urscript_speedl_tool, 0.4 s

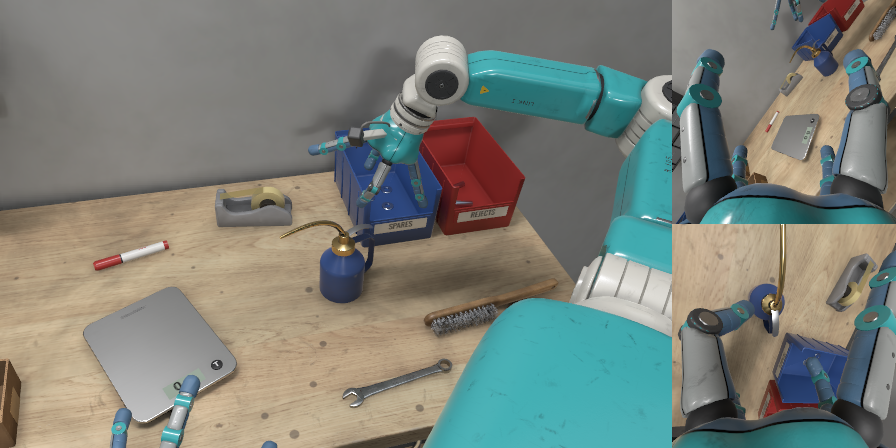R 64 535 730, -39 92 11, 16 -5 99, 75, tips 0 -45 123, 94 0 110, 0 44 123, -94 0 111. L -120 528 301, 19 7 98, 98 5 -19, 126, tips 0 73 123, 73 0 123, 0 -73 123, -73 0 123. Camera 777, 2 65 76, 100 -3 0

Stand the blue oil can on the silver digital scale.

speedl(in_tool([0.022, 0.012, 0.027, -0.01, -0.07, -0.02]), a=5) # right
rq_move(102) # right
set_thumb([0.000, 0.000, 0.000]) # right
set_index([0.000, 0.000, 0.000]) # right
set_middle([0.000, 0.000, 0.000]) # right
set_ring([0.004, 0.000, 0.003]) # right
speedl(in_tool([0.000, 0.000, 0.000, 0.00, 0.00, 0.00]), a=5) # left
rq_move(0) # left
set_thumb([0.000, 0.000, 0.000]) # left
set_index([0.000, 0.000, 0.000]) # left
set_middle([0.000, 0.000, 0.000]) # left
set_ring([0.000, 0.000, 0.000]) # left
